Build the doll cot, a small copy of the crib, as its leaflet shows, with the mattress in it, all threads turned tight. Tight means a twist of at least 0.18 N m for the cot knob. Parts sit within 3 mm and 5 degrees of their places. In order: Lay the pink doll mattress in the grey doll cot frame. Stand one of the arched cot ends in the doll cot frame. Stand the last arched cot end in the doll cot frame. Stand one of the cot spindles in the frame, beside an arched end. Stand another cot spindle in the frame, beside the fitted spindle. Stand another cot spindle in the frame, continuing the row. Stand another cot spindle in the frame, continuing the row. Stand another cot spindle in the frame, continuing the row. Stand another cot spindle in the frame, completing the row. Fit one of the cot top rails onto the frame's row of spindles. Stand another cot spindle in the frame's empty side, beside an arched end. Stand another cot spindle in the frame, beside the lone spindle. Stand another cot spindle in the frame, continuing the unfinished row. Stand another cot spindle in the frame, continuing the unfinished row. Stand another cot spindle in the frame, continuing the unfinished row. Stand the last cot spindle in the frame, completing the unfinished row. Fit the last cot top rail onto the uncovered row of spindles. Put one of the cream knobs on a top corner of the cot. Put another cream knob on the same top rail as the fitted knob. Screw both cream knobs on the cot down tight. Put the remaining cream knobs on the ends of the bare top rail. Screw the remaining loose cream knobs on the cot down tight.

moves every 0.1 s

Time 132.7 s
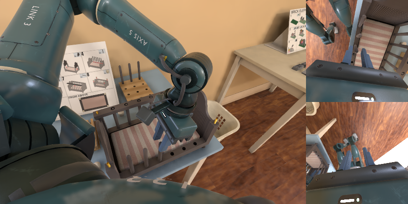C545 R621556258480597484564501423035e624521195 L504587298476596489461501592026e455507339 E536545

L491470519e471491494
L486485532e466503498
L481497545e461513500
L478504553e461517499
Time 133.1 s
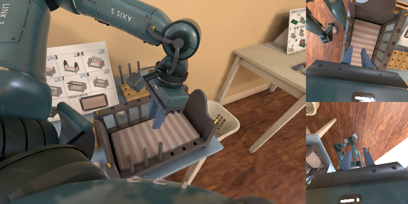C545 R621556258480597484564501423035e624521195 L499578311476596488461501592026e441507337 E536545

L476507556
L475507557
L475507558
L475506557
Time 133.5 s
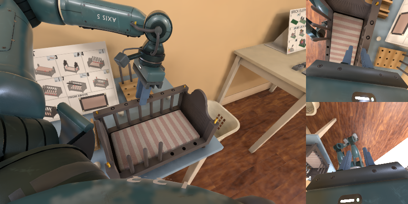C545 R621556258480597485564501423035e624521195 L489581335476596488461502592026e427516336 E536545

L475507557e487509497
L476507557
L476507557
L476507557
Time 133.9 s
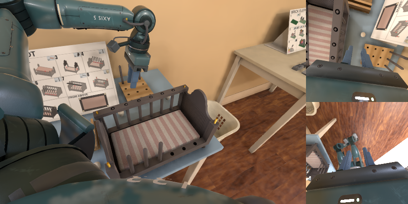C545 R621556258480597485564501423035e624521195 L479583358476596488461502592026e423520336 E536545

L476507557
L476507557
L476507558e516502507
L477506558502500500500e521505510
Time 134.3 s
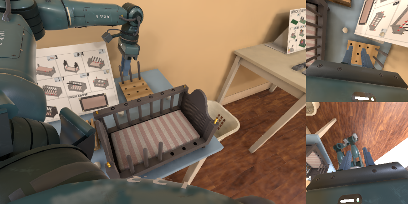C545 R621556258480597485564501423035e624521195 L470586379476596488461502592026e427522338 E536545

L477506557e525512512
L478507553
L482509542
L488509531
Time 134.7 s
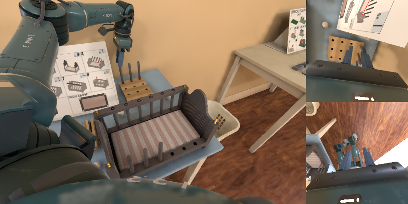C545 R621556258480597484564501423035e624521195 L460589404477597489460501592026e439527343 E536545

L494506517
hold
hold
hold
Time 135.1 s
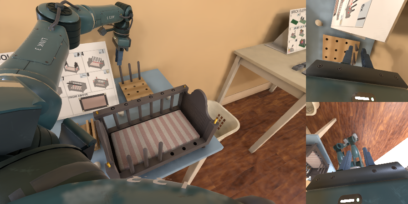C545 R621556258480597484564501423035e624521195 L458590408477597490461500592026e443529344 E536545

hold
L500513502500500501500
L500525503
L501530502
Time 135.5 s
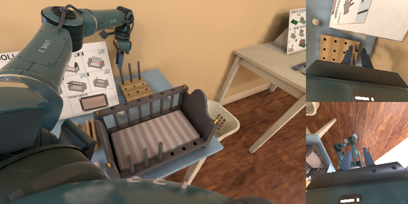C545 R621556258480597485564501423035e624521195 L458594409476596490461500592026e445532345 E536545

L501526501
L500516500
hold
L500501501
